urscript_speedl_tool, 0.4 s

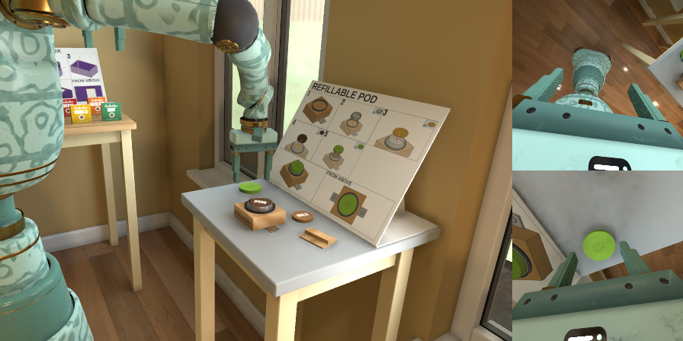R 2 367 969, -1 100 0, -94 -1 -33, 72. L -402 64 1121, 0 100 0, 86 0 -51, 110. Base. Camera 403, 1 34 94, 100 -3 0

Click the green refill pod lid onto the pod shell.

speedl(in_tool([0.000, 0.003, 0.044, 0.00, 0.00, 0.00]), a=5) # right
rq_move(89) # right
speedl(in_tool([0.000, 0.000, 0.000, 0.00, 0.00, 0.00]), a=5) # left
rq_move(0) # left
set_base([0.000, 0.000, 0.000])
